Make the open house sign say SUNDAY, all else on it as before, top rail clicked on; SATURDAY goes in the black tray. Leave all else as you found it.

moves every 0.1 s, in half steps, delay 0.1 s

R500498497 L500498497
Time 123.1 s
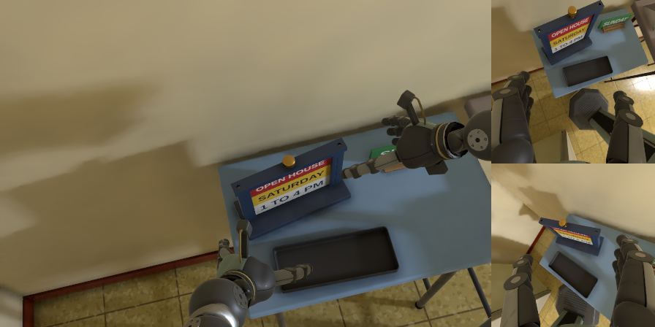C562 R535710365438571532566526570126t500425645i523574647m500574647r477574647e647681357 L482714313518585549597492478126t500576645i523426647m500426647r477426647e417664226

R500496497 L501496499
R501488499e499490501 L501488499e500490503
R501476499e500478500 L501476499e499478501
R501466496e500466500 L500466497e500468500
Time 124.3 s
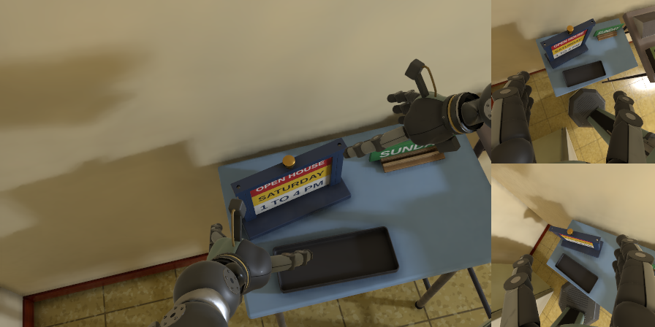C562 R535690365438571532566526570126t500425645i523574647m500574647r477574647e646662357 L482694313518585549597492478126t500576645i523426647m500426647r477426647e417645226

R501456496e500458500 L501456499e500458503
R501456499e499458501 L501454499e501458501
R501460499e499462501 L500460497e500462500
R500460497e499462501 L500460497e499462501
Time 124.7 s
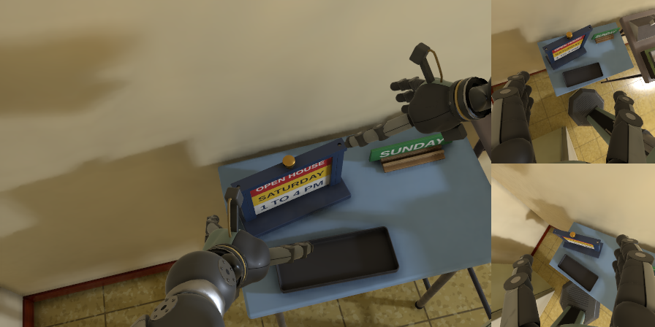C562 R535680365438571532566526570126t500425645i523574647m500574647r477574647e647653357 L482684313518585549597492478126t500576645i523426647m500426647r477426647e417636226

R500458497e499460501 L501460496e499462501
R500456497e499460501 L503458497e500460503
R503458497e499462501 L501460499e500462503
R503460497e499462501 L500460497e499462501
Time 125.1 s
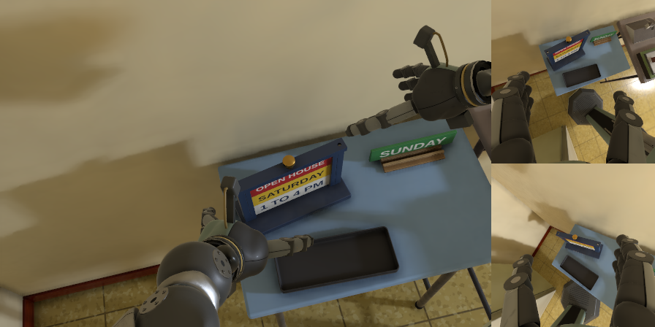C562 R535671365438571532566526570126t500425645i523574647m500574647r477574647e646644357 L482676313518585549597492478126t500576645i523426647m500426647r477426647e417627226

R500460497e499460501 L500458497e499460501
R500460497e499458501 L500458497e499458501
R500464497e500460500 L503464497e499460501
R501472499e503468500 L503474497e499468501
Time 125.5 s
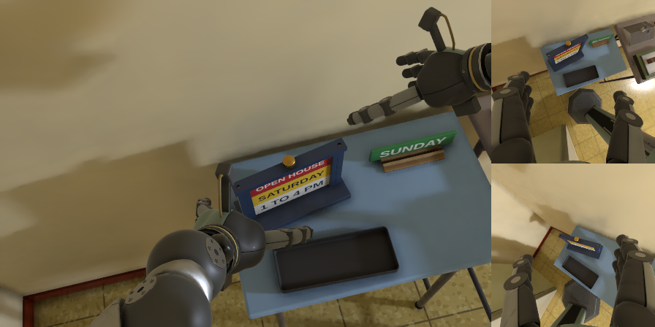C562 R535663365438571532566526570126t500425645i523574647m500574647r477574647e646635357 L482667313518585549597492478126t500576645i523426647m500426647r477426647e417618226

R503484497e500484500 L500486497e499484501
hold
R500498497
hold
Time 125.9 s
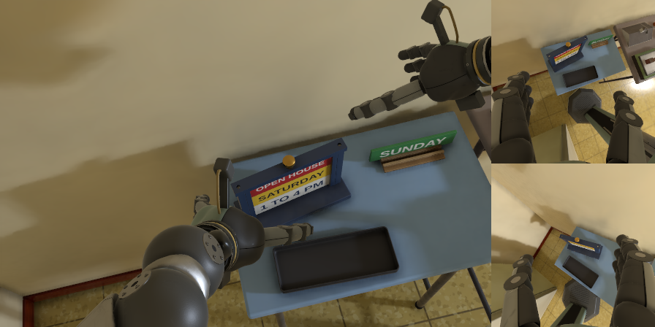C562 R535661365438571532566526570126t500425645i523574647m500574647r477574647e647631357 L482665313518585549597492478126t500576645i523426647m500426647r477426647e417614226

L503496497
hold
R500498497496504502500t500503500i500497500m500497500r500497500 L504502501500494494500t500497500i500503500m500503500r500503500
R494504498486512504500t500506500i500494500m500494500r500494500 L508510509496484483500t500493500i500507500m500507500r500507500
R486514501471524506500t500509500i500491500m500491500r500491500e484494510 L511524521492468466500t500490500i500510500m500510500r500510500
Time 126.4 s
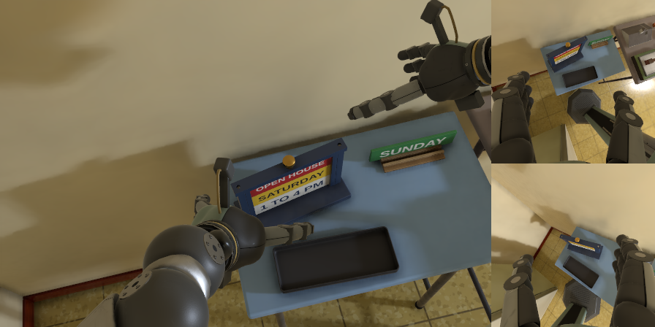C562 R535661365438572532567527569126t500425645i523573647m500573647r477573647e647631357 L482665313519585549597490480126t500575645i523427647m500427647r477427647e417614226

R480522504457538510500t500510500i500490500m500490500r500490500e481490510 L518538532487450448500t500489500i500510500m500510500r500510500
R476528506445548510500t500510500i500489500m500489500r500489500e474494514 L522546541482438436500t500490500i500510500m500510500r500510500
R472532505441554509500t500508499i500489499m500489499r500489499 L524550542477434432500t500492500i500510500m500510500r500510500
R472534505441558509500t500506499i500489499m500489499r500489499 L525552541473432428500t500494500i500511500m500511500r500511500
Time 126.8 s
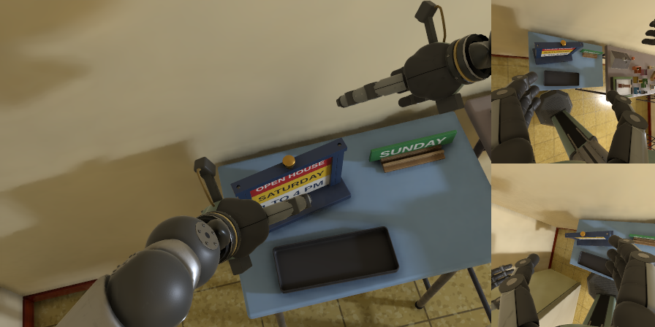C562 R531665366440576525579549538107t500436646i523561647m500561647r477561647e643630360 L486672320531581549589456515106t500563645i523439647m500439647r477439647e415622229

R476534503444560506500t500506500i500489500m500489500r500489500e467494516 L525552538470432428500t500494500i500511500m500511500r500511500
R476534503444562503500t500507500i500490500m500490500r500490500e465488515 L524552537467432428500t500494500i500511500m500511500r500511500
R476532503445564502500t500508499i500489500m500489500r500489500 L523552534464434429500t500493499i500511500m500511500r500511500
R473534503448566499500t500509500i500489500m500489500r500489500e459496520 L522554533462436429500t500492499i500511500m500511500r500511500
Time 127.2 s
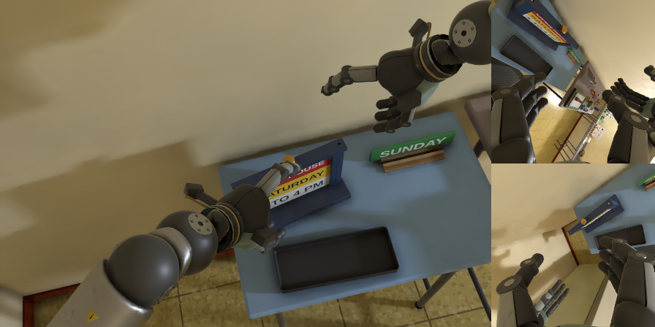C562 R525674367446582515579557477087t500443645i523548647m500548647r477548647e635629363 L492684330546572552535431563087t500556646i523452647m500452647r477452647e413635233

R473538506449568498500t500510500i500488500m500488500r500488500e454490516 L520556531459436429500t500491500i500512500m500512500r500512500
R473538506452568497500t500510500i500495500m500495500r500495500e454498516 L519556530457438430500t500490500i500512500m500512500r500512500
R476536503454570494500t500510500i500495500m500495500r500495500e450504517 L519556527456440429500t500490500i500512500m500512500r500512500
R477536501456570493500t500510500e451492513 L520556523456440429500t500490500i500505500m500505500r500505500
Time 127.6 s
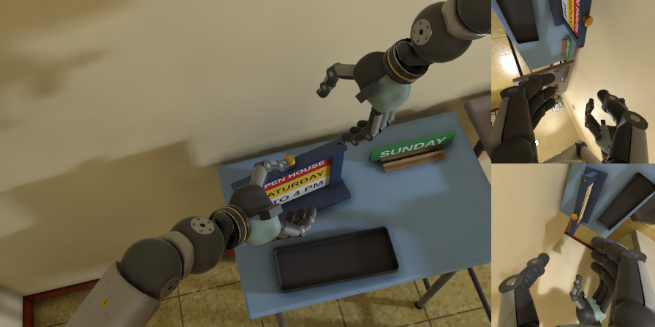C562 R519682369452588507553536423065t500453645i523535646m500535646r477535646e626628367 L497697337556561556466455583064t500548645i523465647m500465647r477465647e413649236

R478540504457572491500t500505500i500499500m500499500r500499500e450494512 L517558520453440429500t500490500i500505500m500505500r500505500
R476538506461572490500t500506500i500496500m500496500r500496500e448502513 L515560519453442429500t500489500i500504500m500504500r500504500
R478540504462574488500t500501500i500499500m500499500r500499500e448496510 L514562518452444431500t500488500
R478540504465576488500t500504500e448494507 L514564518450444429500t500497499i500503499m500503499r500503499
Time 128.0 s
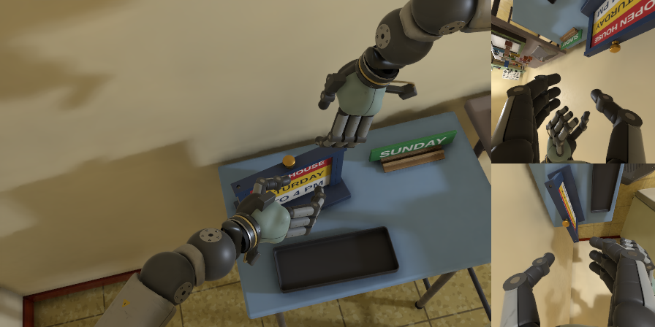C562 R514691370461592501505504400055t500461645i523533647m500533647r477533647e615628370 L501709343559551563423514562046t500536645i523473647m500473647r477473647e414663236

R479540506468578488500t500506499i500498500m500498500r500498500e445504508 L512566516449444428500t500490497i500506498m500506498r500506498
R479540506469578486500t500513498i500494499m500494499r500494499e445498505 L512568513449444428500t500497500i500501500m500501500r500501500
R481540507472580486500t500501500i500501500m500501500r500501500e444502503 L512568516449444428500t500498500
R481540507476580484500e444508503 L511568515450444429500t500493499i500502500m500502500r500502500
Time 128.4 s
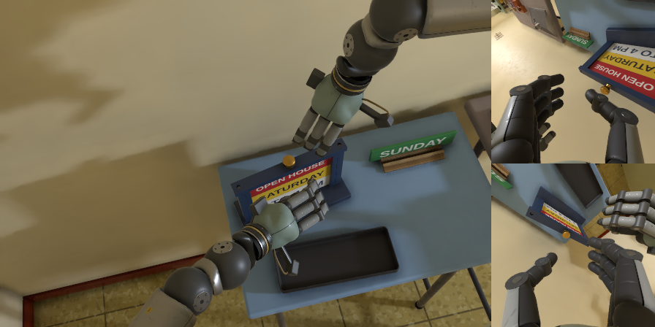C562 R509701372470595497449481416046t500467645i523531646m500531646r477531646e604627371 L503724347557546568430571511032t500528644i523478646m500478646r477478646e419677236

R481542507479580484500e439500500 L508570518450442429500t500499500i500498500m500498500r500498500
R481540507481580486500e443504498 L507570519450444429500
R481540507484582485500t500499500e442506497 L507572522449442428500t500502501
R482542508486582485500e440510495 L507570525449442431500
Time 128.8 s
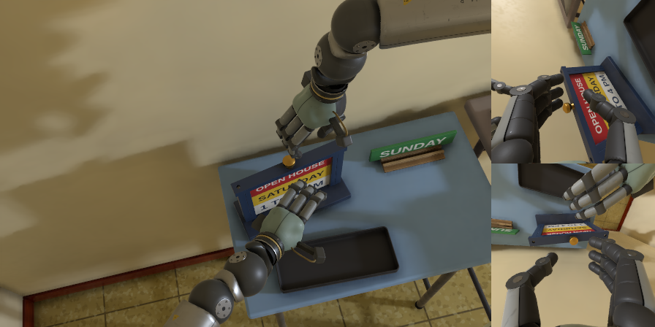C562 R504710374479598496409479464049t500466645i523533647m500533647r477533647e592627371 L505740352550544574482589459032t500526644i523476646m500476646r477476646e426691237

R482538508491582486500e442514494 L506570527450442432500
R484540510492584488500e441510491 L506572527450440432500
R484538510495582488500e443514489 L506570527452438434500
R484536510496580489500e444516488 L506570524452438436500
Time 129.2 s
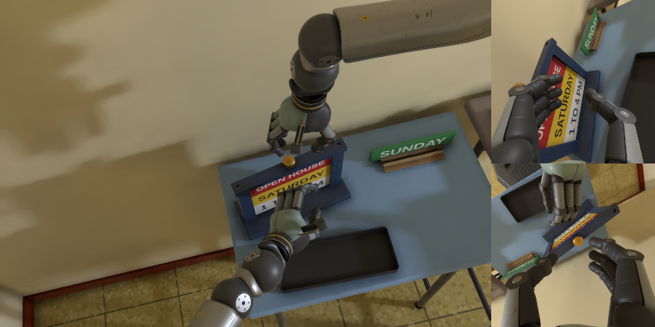C562 R500720376489599498406490533050t500466645i523533647m500533647r477533647e577630369 L506758359540551576555553436035t500527645i523475646m500475646r477475646e439706240

R486534507501574490500e448512486 L507566519455442442500
R489526506501562493500e455510487 L507552514464452453500
R492516503501544496500e470516492 L507536504475466468500
R496508502501524499500 L504520498486480482500
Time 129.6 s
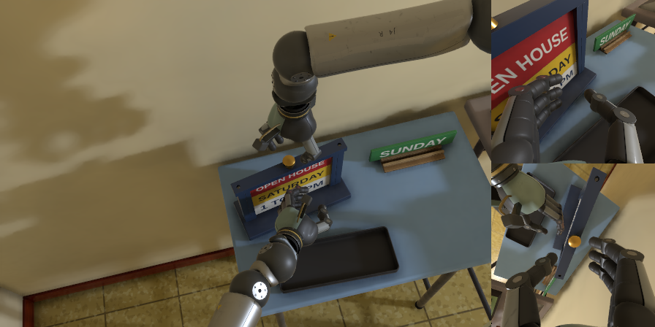C562 R497727378496600501434497575050t500466645i523533647m500533647r477533647e569633367 L507771363532560573589506456035t500527645i523475646m500475646r477475646e450714242

R500502500501510499500 L503510497
hold
hold
hold
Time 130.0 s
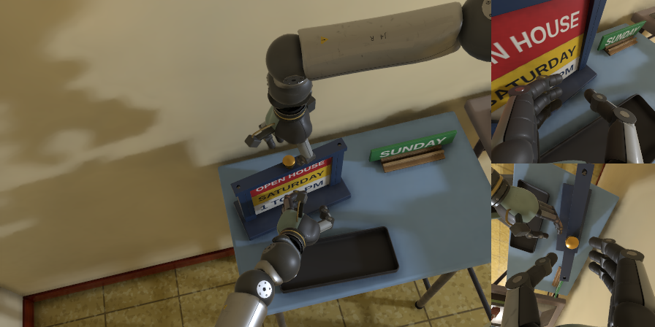C562 R496728379497600502440497580050t500466645i523533647m500533647r477533647e568634367 L507773363531561573592500461035t500527645i523475646m500475646r477475646e451715242

hold
R503498497 L501496499
R504496496 L503494497
hold
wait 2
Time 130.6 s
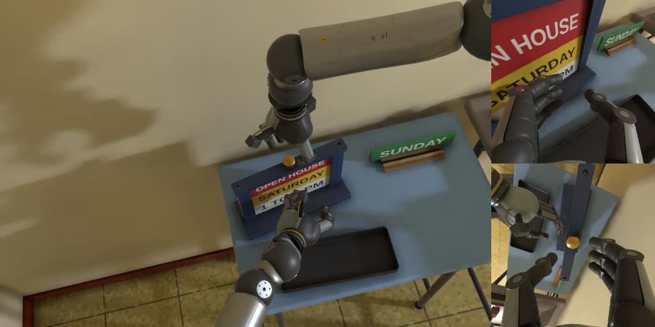C562 R496728378497600502440497580050t500466645i523533647m500533647r477533647e568633367 L508773363531561573592500461035t500527645i523475646m500475646r477475646e451715242

R504514501t500503500i500497500m500497500r500497500 L500508503
R506530505t500507500i500493500m500493500r500493500 L498520509
R504544504t500510500i500490500m500490500r500490500 L495534514497502500500
R503550500t500512500i500489500m500489500r500489500 L493544517
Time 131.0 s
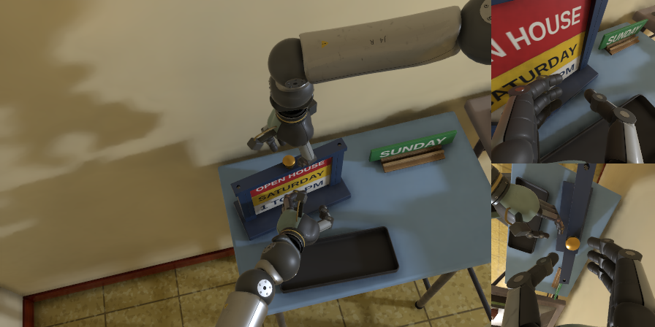C562 R497734379497600502440497580039t500470645i523527647m500527647r477527647e568637367 L507777364531562572592500460035t500527645i523475646m500475646r477475646e453716244

R503544497t500503499i500499500m500499500r500499500 L497542513500502500500
R501528499t500512497i500494499m500494499r500494499 L499536504
R501514499t500502500i500498500m500498500r500498500 L501526499e508500512
R503508497t500503500i500498500m500498500r500498500 L500518497
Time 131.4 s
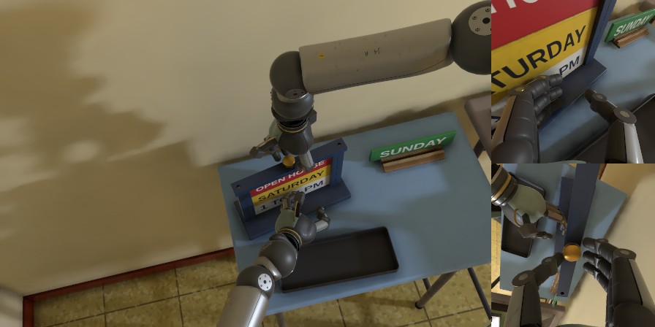C562 R497741380497600502440497580026t500479644i523522646m500522646r477522646e567641367 L506785367532562572591500459035t500527645i523475646m500475646r477475646e455717246

R501508496t500510497i500495499m500495499r500495499 L501516496
R501508499t500520492i500489497m500489497r500489497
R501506501i500489497m500489497r500489497 Lr500499502
R500506503t500512495i500493498m500494498r500494498 Lr500498502
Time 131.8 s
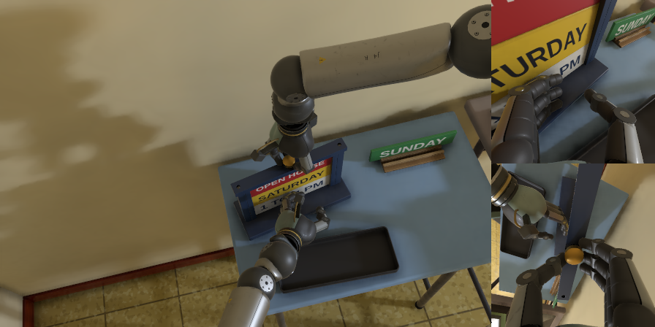C562 R497742379497600502440497580014t500485643i523515645m500517646r477514645e566642367 L506785367532561573591501460035t500527645i523475646m500475646r477476645e456716247

R499506504t500504499i500500501m500497499r500501501
Rt500498501i500504501m500500501r500507502 Lr500498502
Rt500497502i500504502
Rt500497501i500505502m500501500 Lr500498503
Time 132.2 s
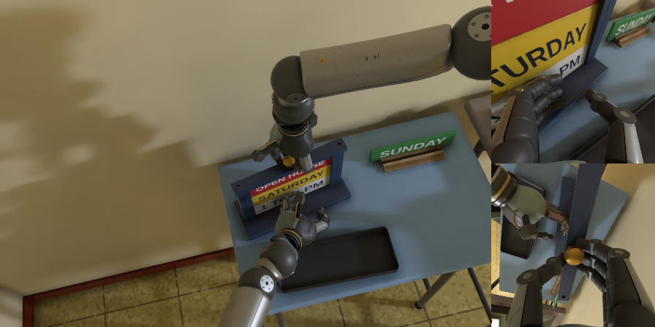C562 R497742379497600502440497580015t500484643i523513644m500517646r477514645e566643367 L506785367531561573591501460035t500527645i523475646m500475646r477476646e456716247

Rt500499501i500504502r500502501 Lr500497503
R501502501t500507497i500500501m500496498r500497499
R501498501t500516493i500495498m500491497r500491497
Rt500521490i500492497m500489496r500489496 Lr500496502
Lr500495503
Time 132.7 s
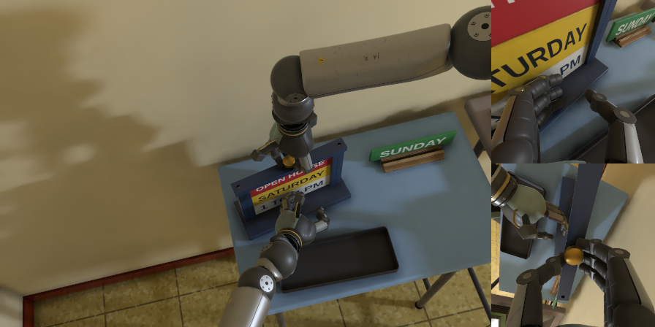C562 R497742379497600501440497580014t500484643i523514645m500516645r477514645e566643367 L506785367531561573592501460035t500527645i523475646m500475646r477477646e456716247

hold
Lr500494503
R500496503
hold
R499492504 Lr500493502
R499490504
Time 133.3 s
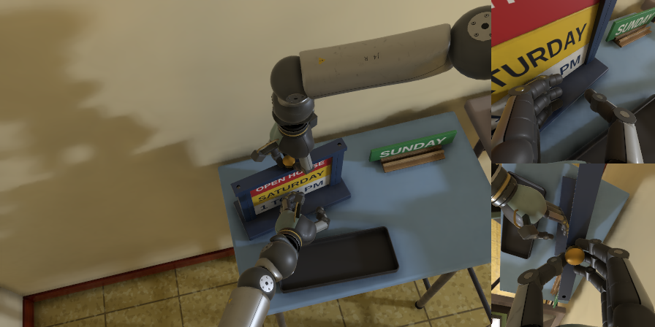C562 R497742379497600502440497580014t500486643i523513644m500517646r477506642e566643367 L506785367531561573592501460035t500527645i523475646m500475646r477477647e456716247

R499484504
R500484503m500488496e500486500
R500482503e500482500 Lr500493502
R500480503 Lr500493503
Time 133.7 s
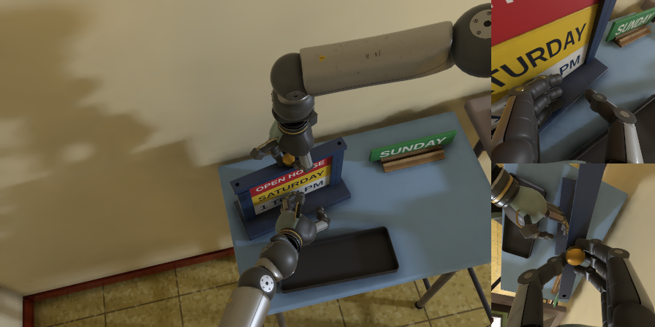C562 R497740379497600501440497580014t500486643i523513644m500518646r477506642e567641367 L506785367531561572591501460035t500527645i523475646m500475646r477476646e456716247

R500474503 Lr500492503
R500470500t500514493i500494498m500488496r500501501 L501514496
R501466499t500509496i500497499m500491497r500504502 L501504496
R503466500t500511494i500496498m500489496r500502501 L500490494r500492503
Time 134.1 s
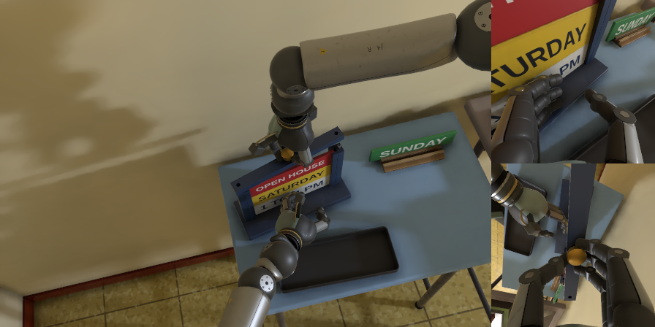C562 R497735379497600502440497580013t500488642i523513644m500519646r477507642e568637367 L506785367531562572591501460035t500527645i523475646m500475646r477475647e455716247

R503470500t500514493i500494498m500488496r500501500 L496474489
R501474499t500509495i500497499m500491497r500501500 L496460480r500499500
R501482496t500509496 L500470482r500505498
Lr500506498
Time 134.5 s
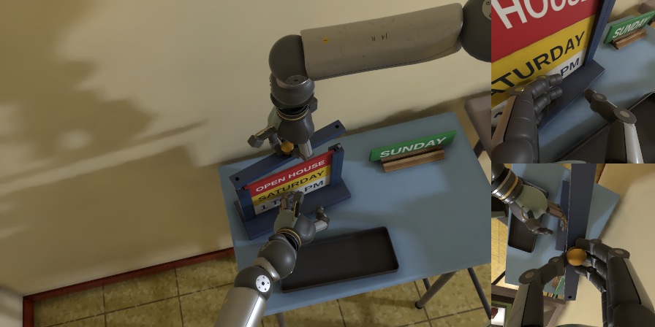C562 R497729380497600502440497580013t500488642i523513644m500519646r477508643e568634367 L506780365532562572591500460035t500527645i523475646m500475646r477469649e453715244

L501496499
Lr500502499
hold
hold
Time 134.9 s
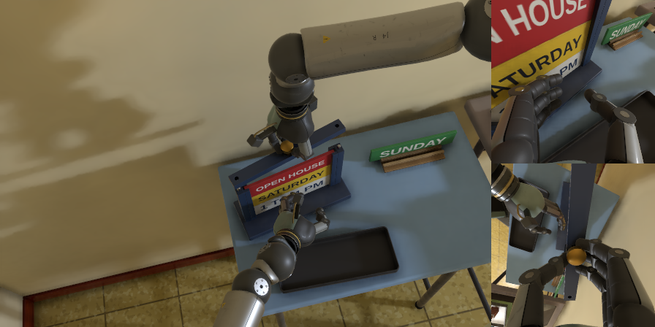C562 R497729379497600502440497580013t500488642i523513644m500519646r477509643e568634367 L506779364532562572591500459035t500527645i523475646m500475646r477474647e452715243

R515498495 L495488493500504500500
R532498494 L489472485499510501500
R559498491501502501500 L479448476497518503500e453466499
R583500488 L472430468496524504500e439452500
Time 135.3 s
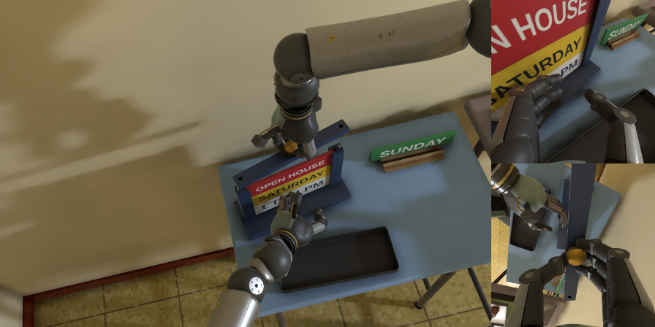C562 R500729379497600502440497580013t500488642i523513644m500519646r477509643e572634369 L504776363534562570590500456035t500527645i523475646m500475646r477475647e450714243

R600502487500502500500 L465414464495528506500
R608506486500504500500e596500512 L464406460493532507500
R608518483500506500500e600504508 L462404464493536507500
R602532484500508500500t500511495i500494499m500488497r500498500e591516503 L466410472495536506500
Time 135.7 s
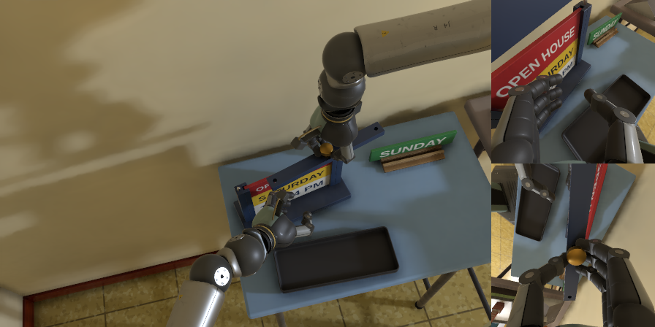C562 R520730377496600503441496581013t500488642i523513644m500519646r477509643e592634372 L497759355544566560580502440035t500527645i523475646m500475646r477475647e436702242

R592550483500510500500e578530499 L473422497493536505500
R583566485501512501500e565540496 L484438524492536506500
R571580486501514501500e552544495 L498456557493536507500
R562588488503516500500e538546496 L511476579493534507500
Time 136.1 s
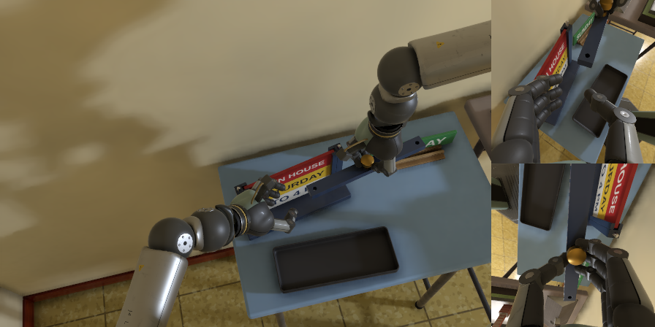C562 R540740373496600504447494585012t500488642i523513645m500518647r477508643e610639372 L491743354555571544561502421035t500527645i523475646m500475646r477475647e429689251

R556592488504516501500t500513494i500494498m500488496e532548494 L515486588493532507500
R552594487503516503500e528548493 L518494582495528506500
R544594486503514503500t500515492i500493497m500487495r500498499 L515496561496518504500
R536592486503512500500t500518491i500491497m500485495r500497499 L508498536497510503500
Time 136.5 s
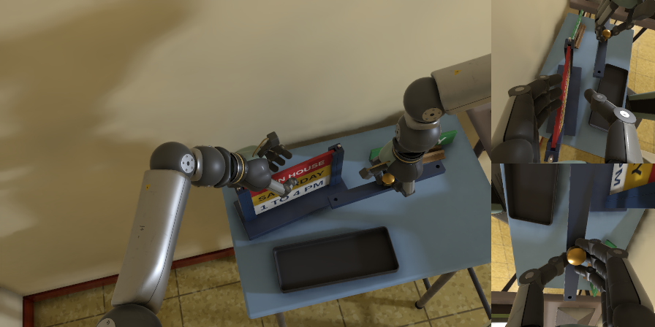C562 R553761372496600506458492590012t500488642i523513645m500518647r477507643e618649371 L494740372560575527540501408035t500527645i523475646m500475646r477475647e440677279

R521588489503508500500t500519490m500485494e504568490 L501498514
R509586492r500498499e495564490
R503570497 L496500496501500501500
R499552499
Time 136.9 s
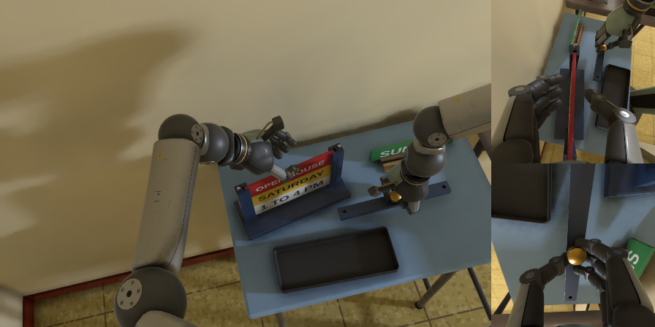C562 R558781370496600508464491593012t500489642i523513645m500519647r477505642e619663369 L495739377560576523536500407035t500527645i523475646m500475646r477475647e446673287

R500536497
R501522496t500515492i500492497m500485495r500501501
R500510497t500513493i500493497m500487495r500502501
Rt500514493r500501501
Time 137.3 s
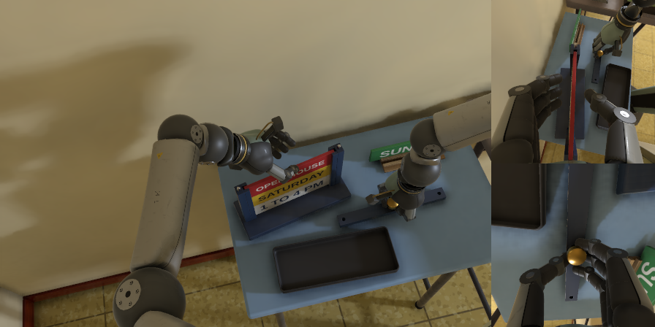C562 R558789370496600508464491593012t500489642i523513645m500518647r477504642e617667368 L495739377560577523535501406035t500527645i523475646m500475646r477475647e446672287

Rt500517491i500491497m500485495r500499500
Rm500484495
hold
hold
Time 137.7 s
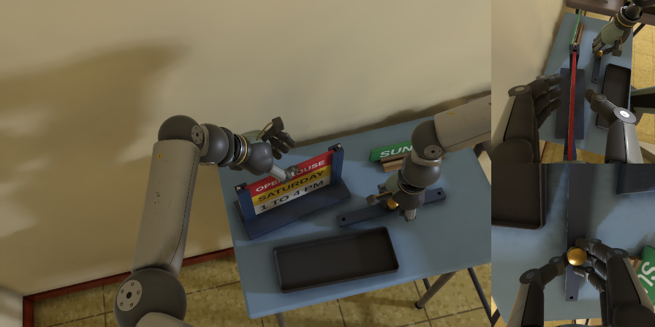C562 R558790370495600508464491593012t500489642i523513645m500519647r477505642e617668368 L495740377560577523535501406035t500527645i523475646m500475646r477475647e447672287

R501504499500500500500t500514492i500493497m500486495r500502500 L500506497t500497500i500503500m500503500r500503500
R501502499t500501498i500502500m500496498r500511502 L498520496499500499500t500495500i500504500m500504500r500505500
Rt500485502i500513502m500507500r500521504 L498538496i500504500m500504500
Rt500479503i500514502m500511500r500521504 L498550496497498500500t500495500i500504500m500504500r500505500
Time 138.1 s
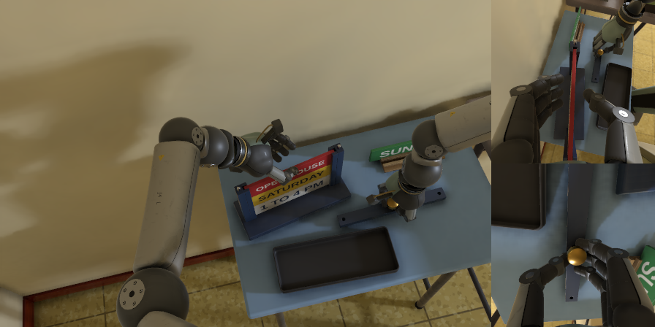C562 R558790370495600508464490593013t500489642i523513644m500519646r477510643e618668368 L495743377560576523535500406029t500524645i523477646m500477646r477478647e447673287

Rt500477503i500518502m500513500r500518503 L500550494t500495500i500504500m500504500r500505500
Rt500487502i500517502m500510500r500518503 L498546496t500495500i500504500m500504500r500505500
Ri500515501m500504500r500511501 L500534497t500495500i500504500m500504500r500505500
Rt500499500i500514502m500500501r500503500 L500524497t500495500i500504500m500504500r500505500
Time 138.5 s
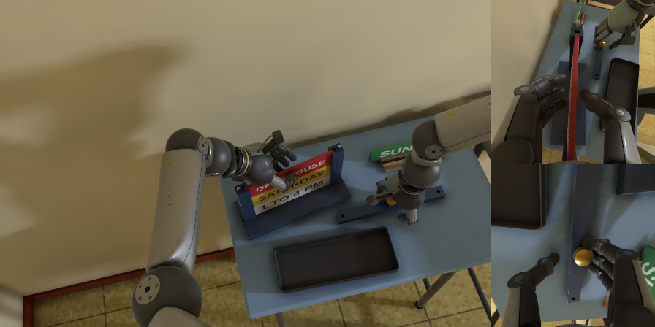C562 R558790370495600509464490593046t500468645i523527645m500532646r477531647e617668368 L494754377560577522536499407020t500519645i523482646m500482646r477483647e451677289

Ri500508501m500498500r500498500 Lt500495500i500504500m500504500r500505500
Ri500498500 L500502494t500495500i500504500m500504500r500505500
Ri500494500r500498500 Lt500495500i500504500m500504500r500505500
Ri500493500 Lt500501500i500504500m500504500r500505500
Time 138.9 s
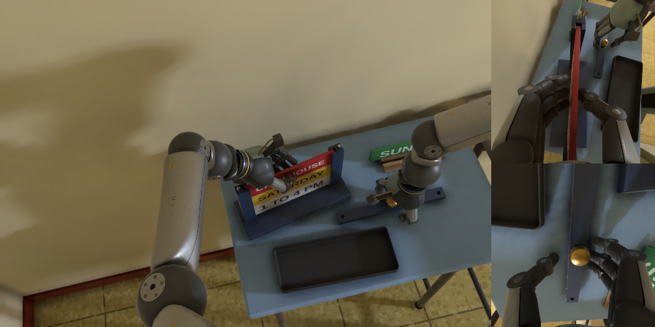C562 R558790370495600508464491593045t500468645i523536647m500530647r477531647e617668368 L494756377560577522536499407010t500514645i523486646m500486646r477489647e453678289

Lt500501500i500504500m500504500r500503500
R500496497 Li500505500m500505500r500500499
R500488497 Li500505500m500505500
R500476497 Li500505500m500505500
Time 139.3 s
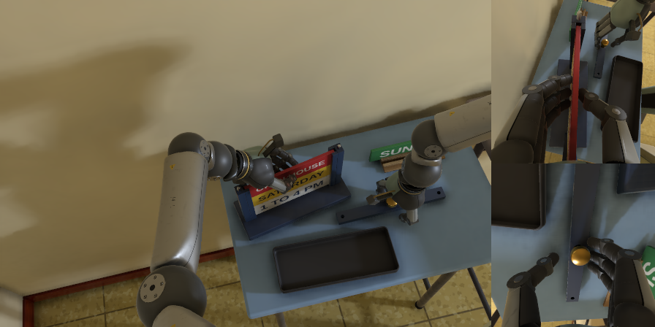C562 R558790370495600508464491593045t500468645i523530647m500530646r477530647e617668368 L494756377560577522536499407006t500515645i523491647m500491647r477491647e453678289

R499454499 Lt500495498i500502499m500502499r500502499
R497436497e510464506 L501494496t500485494i500506497m500506497r500507498
R494424500497500503500e514458505 L502486494t500476488i500511494m500511494r500512495
R490418502495500506500e523456501 L500470494t500475487i500513494m500513494r500513495
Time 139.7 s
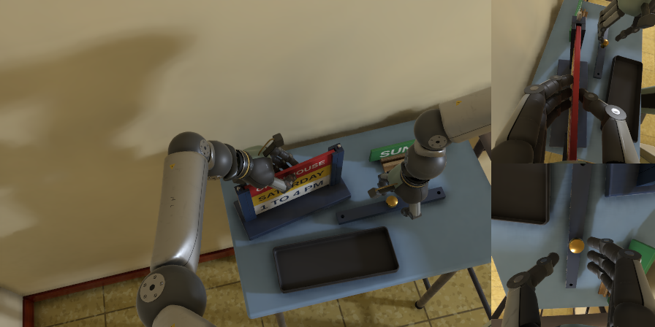C562 R558777370494600508464491593045t500468645i523530647m500530646r477530647e622660369 L495755377560577522536499407003t500513645i523492646m500492646r477492646e452678289

R482414505494500510500 L500446494t500476487i500513494m500514494
R472416507491498516500 L500422494
R463416512487498521500 L495406493
R458416514484498524500 L484406488
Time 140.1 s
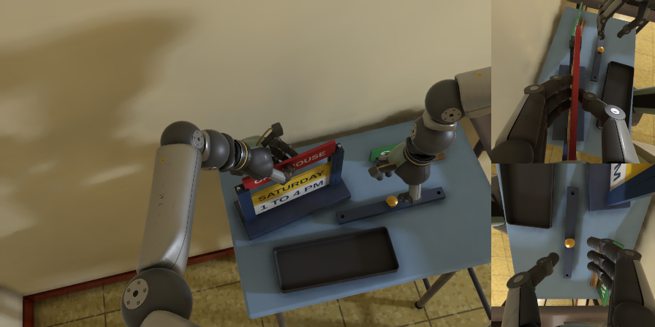C562 R552759372483599501464493593045t500468645i523530647m500530646r477530647e630652367 L494740377560577523536499407002t500512644i523492646m500492646r477492646e446673287

R451420516485498526500 L455434476e465464485
R444428515486498525500 L424468465e457466473
R431438511486498522500 L405488459e456468469
R418450508487498521500 L400496457e461474468
